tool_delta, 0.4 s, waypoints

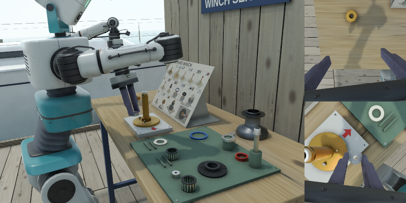R -97 338 1009, 22 96 -14, -51 -1 -86, 32. L -225 211 1511, 0 100 0, 51 0 -86, 128. Base. Camera 429, -1 28 96, 100 5 0

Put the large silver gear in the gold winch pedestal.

R457426494500499504492 L500500500500500500500 B500500500
